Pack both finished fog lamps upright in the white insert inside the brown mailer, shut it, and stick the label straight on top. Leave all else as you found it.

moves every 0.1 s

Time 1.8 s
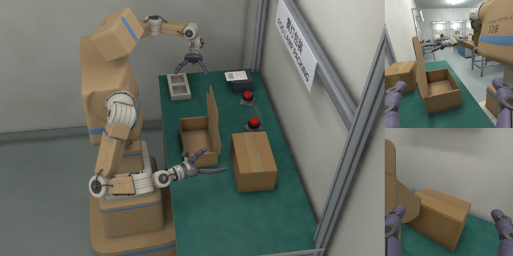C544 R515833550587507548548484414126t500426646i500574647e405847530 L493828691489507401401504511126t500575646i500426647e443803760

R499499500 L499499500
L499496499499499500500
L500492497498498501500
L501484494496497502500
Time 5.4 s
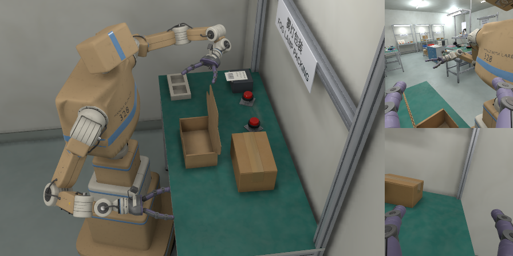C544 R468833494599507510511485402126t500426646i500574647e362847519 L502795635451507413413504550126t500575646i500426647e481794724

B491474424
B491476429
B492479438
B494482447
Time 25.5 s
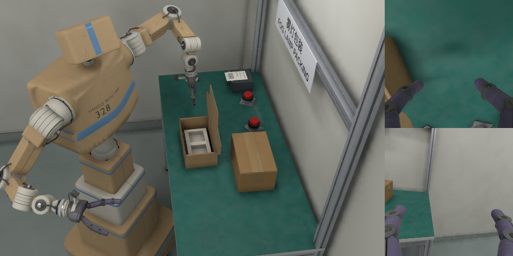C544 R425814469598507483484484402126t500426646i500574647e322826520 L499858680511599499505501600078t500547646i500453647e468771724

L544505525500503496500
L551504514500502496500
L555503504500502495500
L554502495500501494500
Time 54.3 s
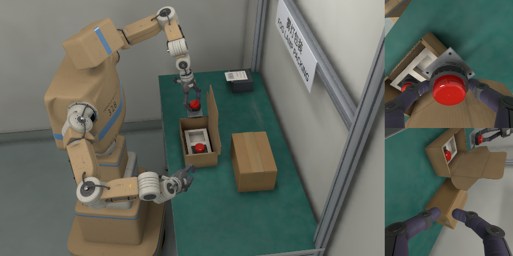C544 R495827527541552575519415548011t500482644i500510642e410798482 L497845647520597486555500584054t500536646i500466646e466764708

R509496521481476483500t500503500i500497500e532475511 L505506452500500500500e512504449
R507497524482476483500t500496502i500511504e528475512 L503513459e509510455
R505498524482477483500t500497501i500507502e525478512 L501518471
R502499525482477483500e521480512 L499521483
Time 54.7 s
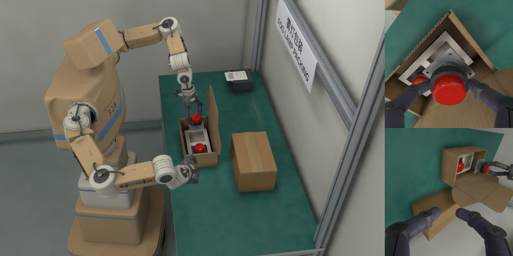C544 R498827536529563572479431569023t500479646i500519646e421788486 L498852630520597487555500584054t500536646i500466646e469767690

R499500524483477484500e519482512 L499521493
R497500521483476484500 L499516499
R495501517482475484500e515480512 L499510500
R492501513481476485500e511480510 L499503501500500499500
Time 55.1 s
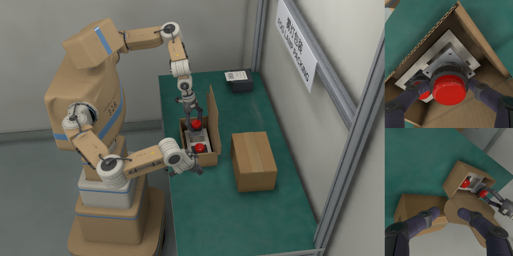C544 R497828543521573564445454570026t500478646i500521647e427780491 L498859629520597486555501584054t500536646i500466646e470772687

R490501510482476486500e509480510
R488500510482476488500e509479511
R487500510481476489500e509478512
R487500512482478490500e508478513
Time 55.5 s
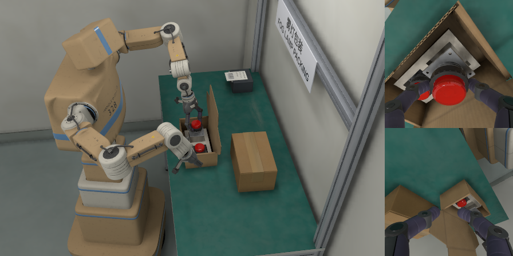C544 R493829546516586549417484554026t500478646i500521647e430772494 L498859629521597487555500584054t500536646i500466646e470772687

R489499513484481492500e508480513
R492499510489487495500
R494498507493492497500
R496499504497496499500
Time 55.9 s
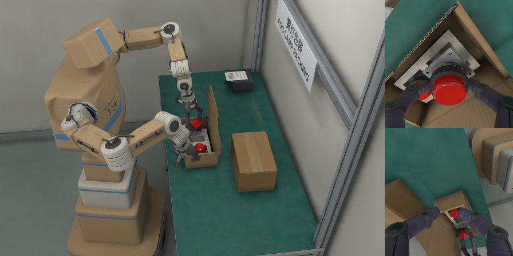C544 R490830550514592537407500537026t500478646i500521647e432766498 L498859629521597487555500584054t500536646i500466646e470772687

hold
hold
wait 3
R498497503 L499499503
L499499504
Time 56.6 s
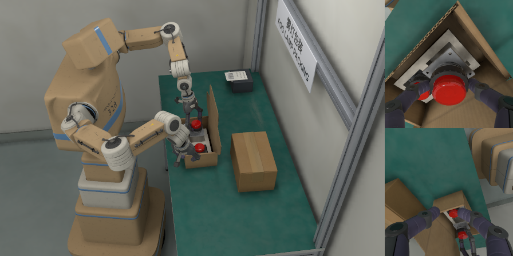C544 R490830550514592536406500535026t500478646i500521647e432765498 L498859629521597487555500584054t500536646i500466646e470772687

R498497502
hold
hold
L499501500502499502500
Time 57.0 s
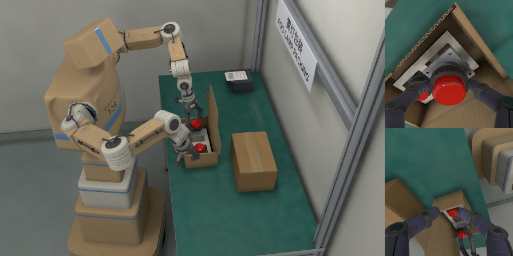C544 R489829551514592537406500535026t500478646i500521647e432765498 L498859630521597487555500584054t500536646i500466646e470772687

L500504499503499504500
L501509497505499507500
L501511496506500508500
L501511496505500506500
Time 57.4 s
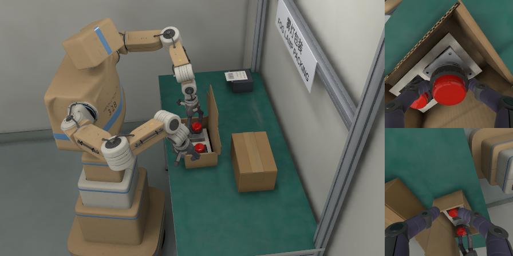C544 R489829550514592536407500535026t500478646i500521647e432765498 L499863628512599494554499584054t500536646i500466646e470774679

L501508498503500503500
L502504499
L502502499
L501502499499499498500
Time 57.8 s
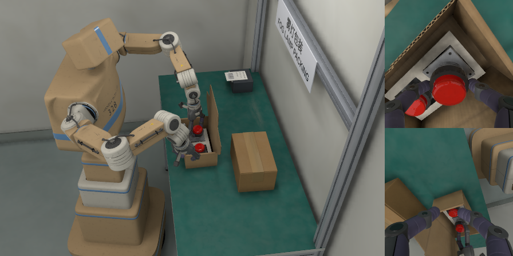C544 R489829551514592536406500535026t500478646i500521647e432765498 L500866627509600496554498584054t500536646i500466646e470776674

L500502500497500497500
L498504502496500495500
L496505503495500493500
L495506503495500493500
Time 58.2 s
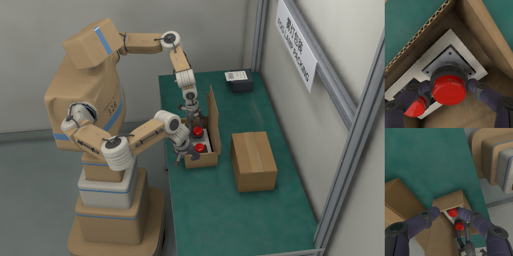C544 R489829551514592537406500535026t500478646i500521647e432765498 L500868627514599493554499584054t500536646i500466646e471778679

L496507503495500495500
L496508503497500497500
L497508502
L498506502
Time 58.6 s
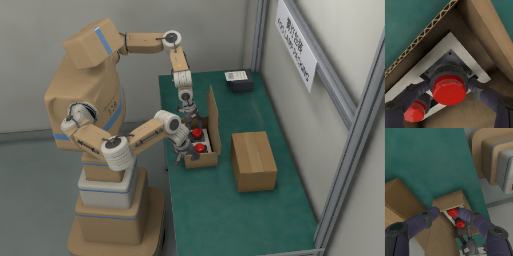C544 R489829551514592537407500535026t500478646i500521647e432765498 L499873628520597487553500585054t500536646i500466646e471781684

L499503501
L499500501
hold
hold
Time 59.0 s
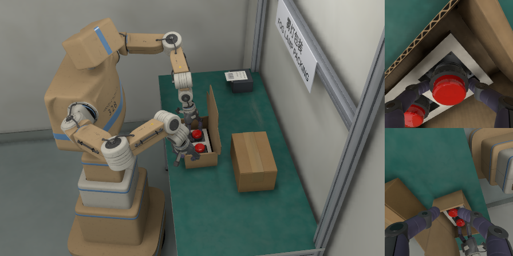C544 R489829550514592537407500535026t500478646i500521647e432765498 L499874628520597487553500585054t500536646i500466646e471782683

R502498504 L499499501t500486497i500520495
R508498508500499500500 Lt500495499i500507499
R516498513500498499500 Lt500501500i500499500
R524497517500496499500 Lt500503500i500497500
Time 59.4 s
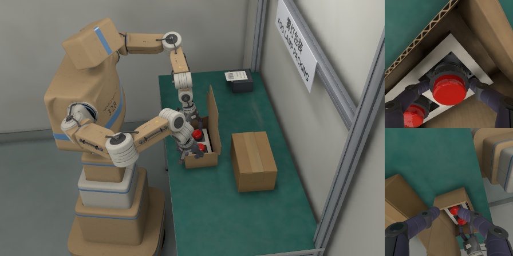C544 R494829554513592537406500533026t500478646i500521647e436765502 L499874628520597487553500585057t500538646i500464646e471782683

R531496521499496499500 L499498501500500499500t500505500i500495500
R535496524499495499500 Lt500506500i500493500
R537496526500495499500 L499497502t500504500i500495500
R536496525500496499500 L498496501t500501500
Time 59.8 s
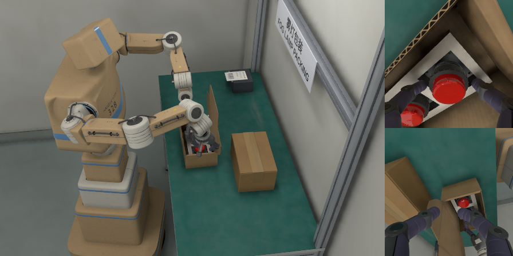C544 R510828563510592538404500526026t500478646i500521647e447762519 L499874628521597487553499585069t500543646i500458646e471782683

R532496522499496499500 L498490501
R527497519499497498500 L498482501
R521496515500498498500 L499471502
R512496509500499498500 L499462502499499501500
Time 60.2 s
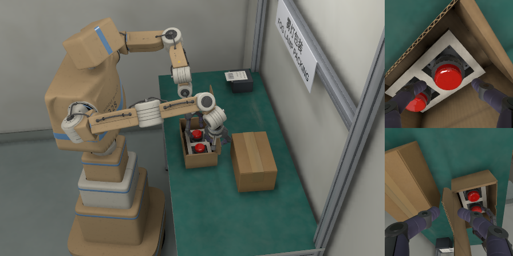C544 R520827570509592538402501522026t500478646i500521647e455764544 L499867628521597487554500584068t500543646i500458646e471777685

L499459508496496504500
R499499500500500499500 L499460516493493507500t500494500i500506500e496480527
R498499500 L500467526489488512500t500488500i500512500e495489540
L501474535485485516500t500488500i500512500e493500551
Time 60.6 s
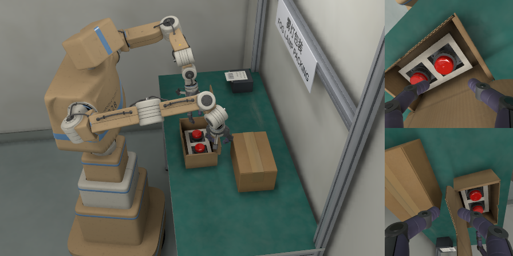C544 R522827571510592538402502521026t500478646i500521647e455765547 L499850636511597477541517590053t500535646i500465646e469769697

L502480541482482519500t500488500i500512500e490509554
L503482542481481520500t500499500i500501500e487512551
L503482541481481521500t500495499i500508499e485511545
L504480539481481521500t500495500i500504500e486512535
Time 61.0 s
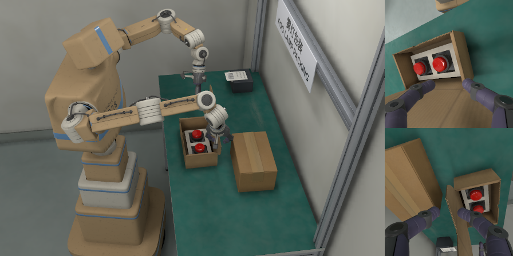C544 R522827571510592538402502521026t500478646i500521647e455765547 L501842653493588452506548587038t500527646i500473646e464773720

L507476534481481521500t500495500e489509523
L510472528481481521500t500499500i500502500
L512469519481480522500t500493498i500512497
L513469508482481522500t500499500i500502500
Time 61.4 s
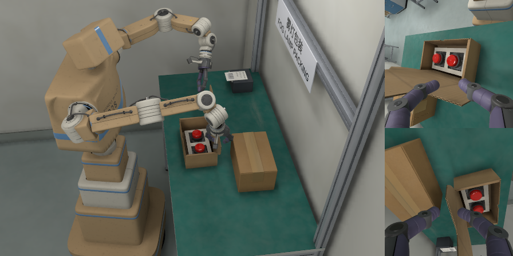C544 R522827571510592537402502521026t500478646i500521647e455765547 L506830663486568428465565568024t500521645i500481645e460776728

L514472495482481522500t500495499i500507499
L514475484482481521500t500503501i500496502
L511478480484482520500
L509482481486485516500t500503501
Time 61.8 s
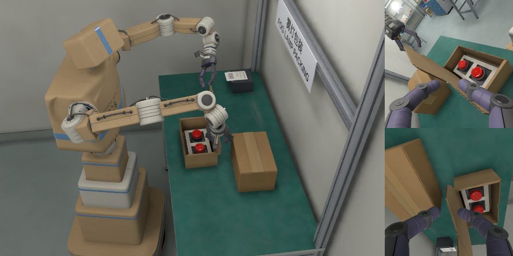C544 R523827571510592538402502521026t500478646i500521647e455765547 L512821658489547412435563542026t500522646i500479646e461782727

L506487486490489512500
L503491491493493507500i500499500
L500494495497497503500
L498498497499499501500
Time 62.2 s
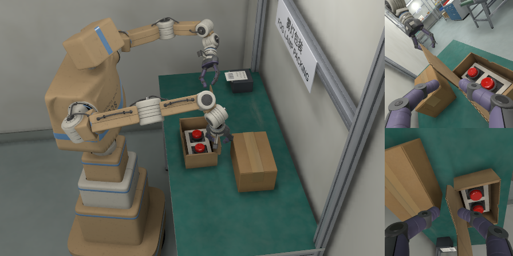C544 R522827571510592537402502521026t500478646i500521647e455765547 L514817654494537407423558528029t500523646i500478647e461788728

hold
hold
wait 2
R496500498 L497498498
R495500497 L496498496
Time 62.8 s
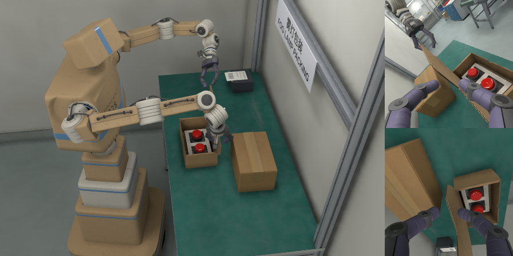C544 R522827571510592537402502521026t500478646i500521647e455765547 L514817654494536407423558527029t500523646i500478647e461789728

R494500497
hold
R496499499
hold
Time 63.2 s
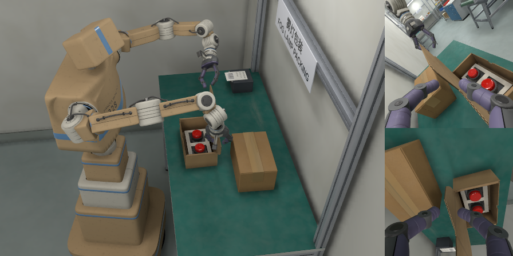C544 R522827570510592538402502521026t500478646i500521647e455764546 L514817654494536407423558528029t500523646i500478647e461789728

hold
L498499496
L498499492
L500499485500500499500
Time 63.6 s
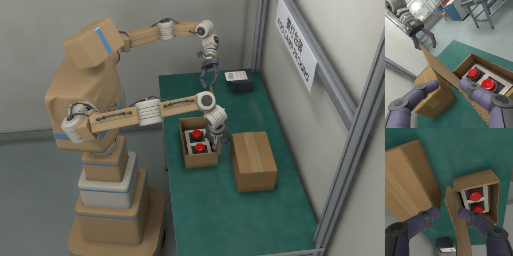C544 R522827570510592537402502521026t500478646i500521647e455764546 L514817653494536407423558527029t500523646i500478647e461789728

L501499479500500498500
L501499477501500493500
L501499479502500486500
L497499485503500476500
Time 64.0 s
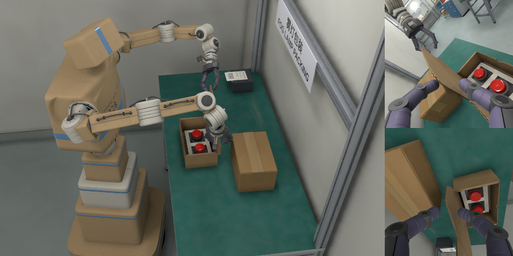C544 R522827570510592538402502521026t500478646i500521647e455764546 L515817644498538408429565529029t500523646i500478647e462792726

L492499491504500467500
L485499495505499461500
L479501496505499460500
L474503496506500459500e470513529
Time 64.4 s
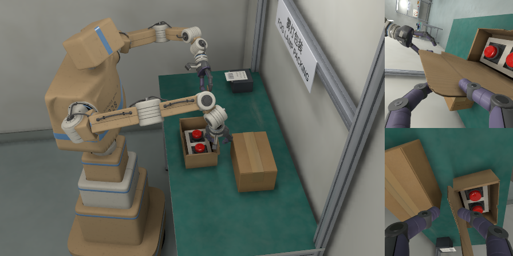C544 R522827570510592538402502521026t500478646i500521647e455764546 L511818642520540410471590533030t500523646i500477647e453799737

L473506496506501460500e472511524
L476509496505501460500e473514519
L479512496505500459500
L483514496506500458500i500503499
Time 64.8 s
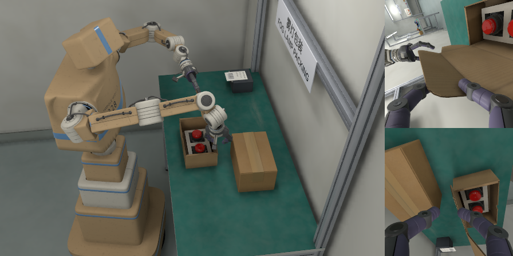C544 R522827570510592538402502521026t500478646i500521647e455764546 L502821641540529413523589540031t500523646i500475647e441805746

L486516497506500458500
L490518497506501459500i500504499
L493520497507500459500
L495521498507500458500i500505499
